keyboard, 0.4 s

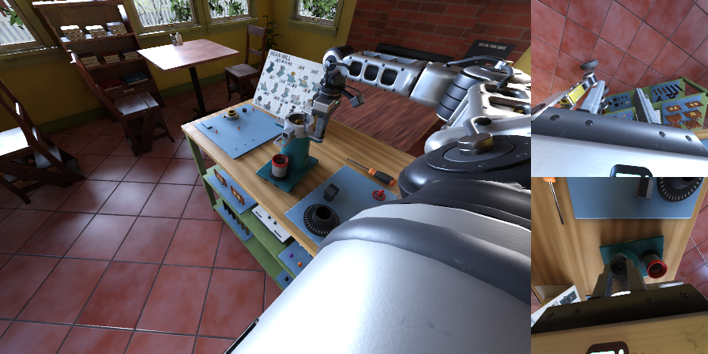R 184 364 548, -1 100 1, -58 0 -81, 25. L -392 340 -3, 0 100 -1, -21 1 98, 52. Base. Head -42 47. Camera 1343, 0 73 68, 100 0 0

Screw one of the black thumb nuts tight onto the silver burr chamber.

R> e48 x11
